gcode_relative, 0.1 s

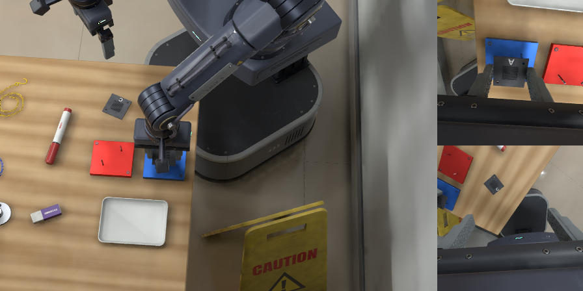R 438 82 245, 0 0 -100, 0 -100 0, 110. L 424 314 62, 0 0 -100, 81 -59 0, 50. Camera 696 845 1491, -24 -31 -92, -83 55 4

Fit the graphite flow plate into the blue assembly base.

T2 G91 G1 X0.2 Y0.3 Z-3.1 A0.0 B0.0 C0.0 S45.7
